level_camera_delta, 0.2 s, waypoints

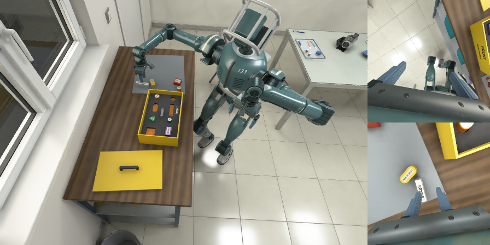R -239 993 1057, 0 100 0, -20 0 -98, 37. L 306 784 582, 0 100 0, -71 0 71, 110. Base. Camera 1107, 3 82 57, 100 -4 0

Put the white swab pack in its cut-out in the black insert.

R486518529500502500500 L500500500 B500500500
